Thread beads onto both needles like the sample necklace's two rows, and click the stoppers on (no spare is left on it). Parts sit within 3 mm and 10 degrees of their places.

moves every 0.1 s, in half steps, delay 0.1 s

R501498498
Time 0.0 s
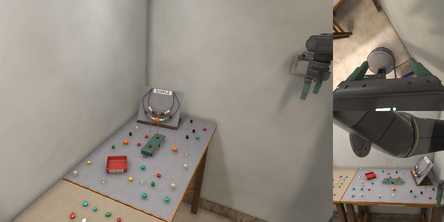C528 R662600494500600500580500560110e678514407

B503501502
B510503508
B520505516
R494502501 B530508524
B540511531
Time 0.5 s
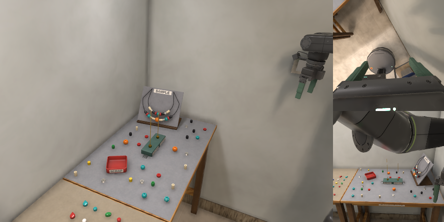C528 R654600496500600500578500563110e674514409

B548514537
B554517543
B559519547
B563520551
B565520552
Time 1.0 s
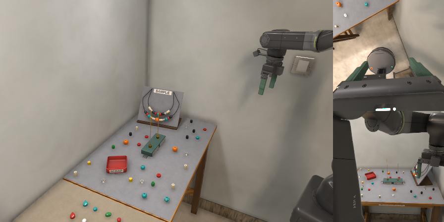C528 R612600505500600500568500574110e647514421

B566521553
B565520552
B563520550
B559518547
B553516543
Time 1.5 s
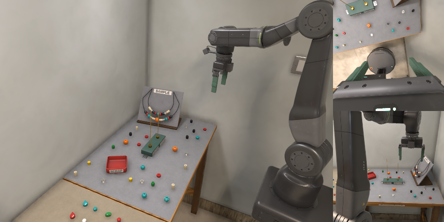C528 R558600506500600500552500585110e608514431

B546514537
B539511531
B530508524
B520506516
B509503507
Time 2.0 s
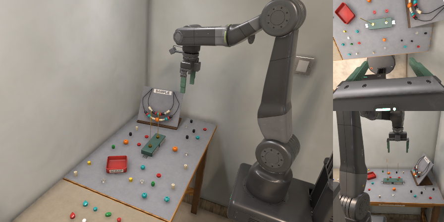C528 R524600501500600500542500591110e582514432

hold
hold
hold
hold
hold
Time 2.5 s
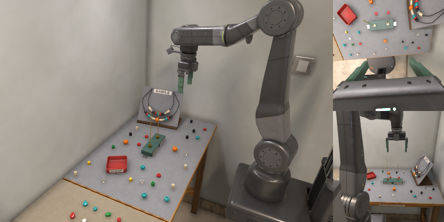C528 R523600501500600500541500591110e579514432

hold
R503510502500500500460
R507526508500500500460
R511552516500500500460
R514572521500502497460
R518588526496508492460
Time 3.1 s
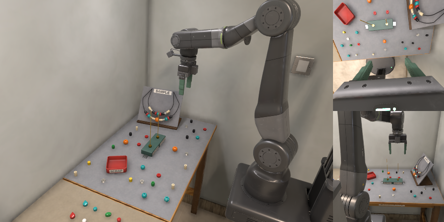C528 R524606503500600500541500591076e577515435

R518594529492512487460
R518598529492514484500
R520598530490516483500
R520594530487518480500
R520594530487520480500
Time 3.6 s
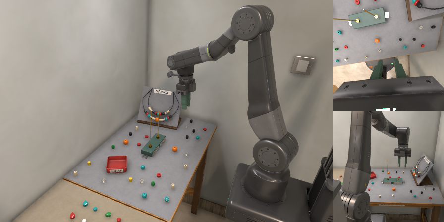C528 R529631511511599493551501586030e564522450

R520594530487520480500
R520594530487518480500
R520592533488516483500
R519590532488514486500
R518582529490512490500
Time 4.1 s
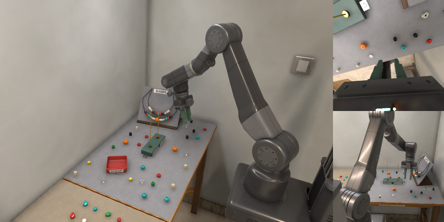C528 R533657520526594477565501576030e549540472

R515574526495508494500
R510556517
R504538505
R500518497500500500500
hold
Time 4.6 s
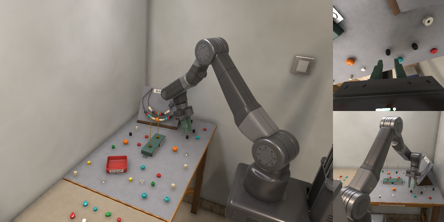C528 R536674526530591471569501572030e544554484

hold
R501498498
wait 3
R502496497
hold
hold
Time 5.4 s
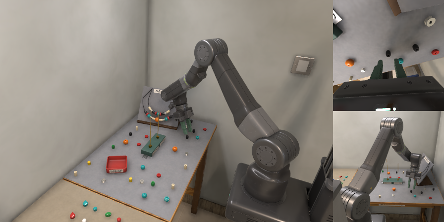C528 R536675525530591470570501572030e544554485

hold
R500514497
R500528497
R501534498
R501530498
R501522498
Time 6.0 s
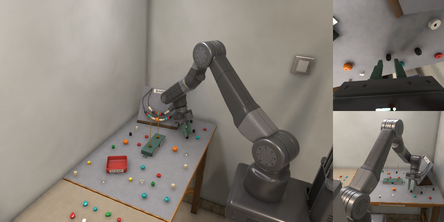C528 R536680525530591470570501572030e542557486

R501514496
hold
R501500498
hold
hold
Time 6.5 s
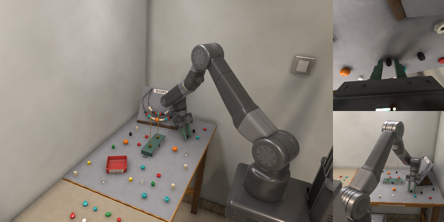C528 R536684525530591470570501572030e542560488

R500498497500500500481
hold
hold
hold
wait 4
R498476496
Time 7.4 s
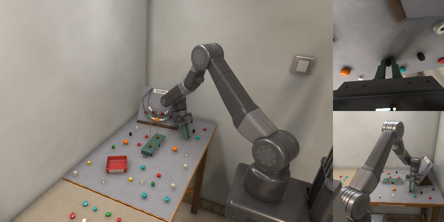C528 R536684525530591470570501572014e541560488

R493452492
R481426486
R468410479
R460400473
R456402469500498500500
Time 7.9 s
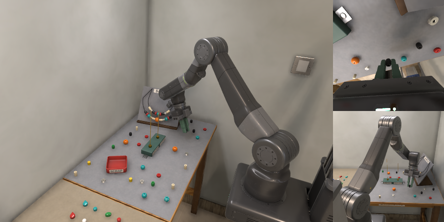C528 R532670523530591470569501572014e543551481

R453404467500492500500
R449406464500486500500
R447408465500484500500
R443412462500482500500
R440418460498478499500
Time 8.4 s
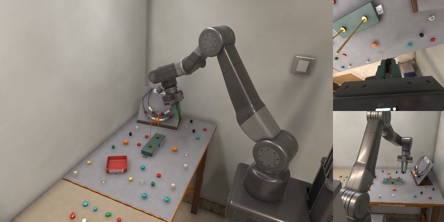C528 R519645514532591474563500578014e544539467

R434422458498478499500
R427434455500478500500
R423446449500480500500
R421464448500484500500
R426478452500488500500
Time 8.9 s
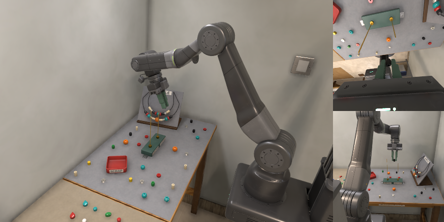C528 R501626503537591481546500589014e540536455

R443492462499492502500
R462498474
R482500487
R494500495500500500500
hold
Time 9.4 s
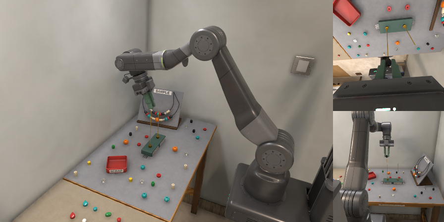C528 R487623494538591482541500591014e533539450

R503498500
hold
hold
hold
R503498500
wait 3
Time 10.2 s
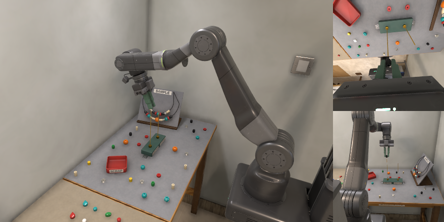C528 R487623494538591483541500591014e533539450

R500504500
R500508500
R500512500
R501514498
R501518498
R501522498
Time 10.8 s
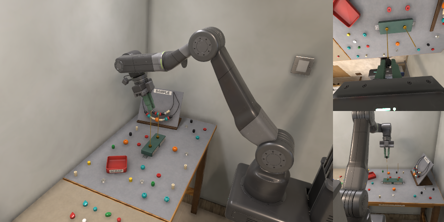C528 R487626494538591483541500591014e533540451

R501536498
R501554498
R501574498
R501586498
R501588498
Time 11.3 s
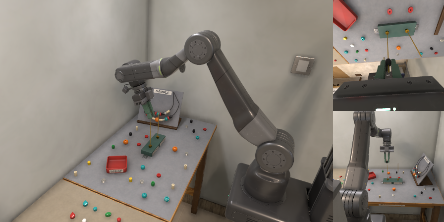C528 R487638494539591482541500591014e529544453

R501584498
R501572498
R501560498
R503546500
R503536500
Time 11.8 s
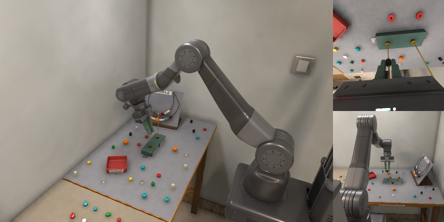C528 R487659494539591482541500591014e522552456

R501524498
R500516500
hold
hold
R501498498
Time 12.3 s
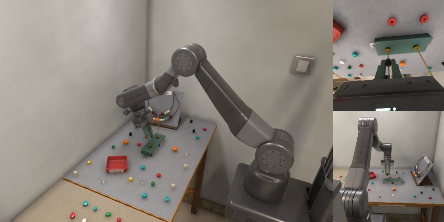C528 R487666494538591483541500591014e520555457

hold
hold
hold
R501498498500500500520
hold
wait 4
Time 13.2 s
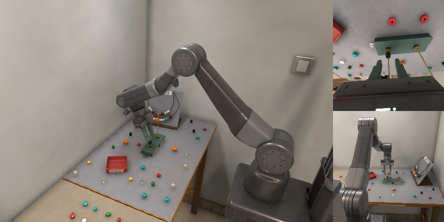C528 R487665494538591483541500591034e520555457

hold
hold
R493480502500496500500
R484460508500492500500
R470450513502484501500
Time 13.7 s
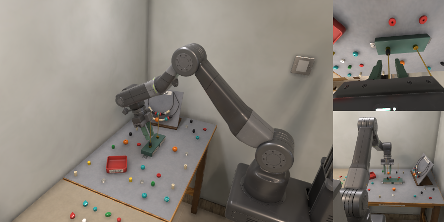C528 R486663495539591483539500592034e520555457

R462458517500476500500
R459480521500474500500
R462508524500472500500
R467532530500468500500
R472548534500466500500
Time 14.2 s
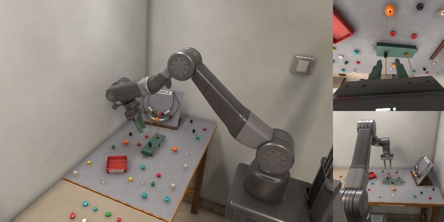C528 R476658500541591492517500598034e517559456

R483560530502466501500
R492564521502468501500
R500556510502476501500
R502544504500486500500
R502522501
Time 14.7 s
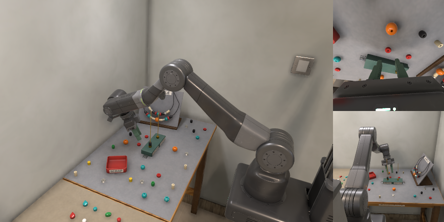C528 R472673506542591504491500600034e510570458

hold
hold
R501498498
hold
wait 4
R501514498
